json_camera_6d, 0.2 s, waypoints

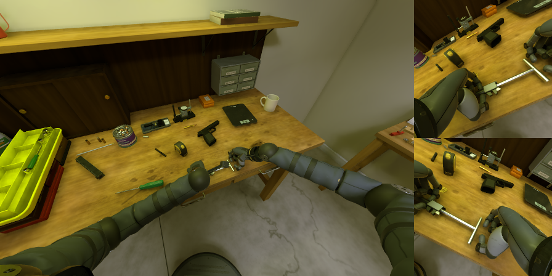R 129 133 732, -24 75 62, -41 -66 63, 10, tips 17 29 106, 18 65 108, 6 43 74, -10 41 66, -21 39 59. L -11 177 691, 22 61 76, 39 66 -64, 2, tips 17 -35 105, 18 -59 107, 6 -45 62, -10 -43 56, -22 -42 51. Head 3 46. Camera 614, 0 -70 -72
{"right": {"position": [0.129, 0.133, 0.732], "rotation": [-0.878, 0.100, -0.467, -0.411, -0.656, 0.633], "gripper": 0.010, "thumb": [0.017, 0.029, 0.106], "index": [0.018, 0.065, 0.108], "middle": [0.006, 0.043, 0.074], "ring": [-0.010, 0.041, 0.066], "little": [-0.021, 0.039, 0.059]}, "left": {"position": [-0.011, 0.177, 0.691], "rotation": [0.893, -0.440, 0.098, 0.394, 0.657, -0.642], "gripper": 0.002, "thumb": [0.017, -0.035, 0.105], "index": [0.018, -0.059, 0.107], "middle": [0.006, -0.045, 0.062], "ring": [-0.010, -0.043, 0.056], "little": [-0.022, -0.042, 0.051]}, "head": [0.054, 0.804]}

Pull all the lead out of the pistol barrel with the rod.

{"right": {"position": [0.130, 0.129, 0.726], "rotation": [-0.859, 0.134, -0.494, -0.458, -0.631, 0.626], "gripper": 0.014, "thumb": [0.015, 0.027, 0.107], "index": [0.017, 0.069, 0.111], "middle": [0.006, 0.043, 0.075], "ring": [-0.010, 0.041, 0.066], "little": [-0.021, 0.039, 0.059]}, "left": {"position": [-0.011, 0.178, 0.693], "rotation": [0.893, -0.439, 0.100, 0.394, 0.655, -0.644], "gripper": 0.005, "thumb": [0.017, -0.033, 0.106], "index": [0.018, -0.062, 0.107], "middle": [0.006, -0.045, 0.062], "ring": [-0.010, -0.044, 0.056], "little": [-0.021, -0.042, 0.051]}, "head": [0.055, 0.804]}
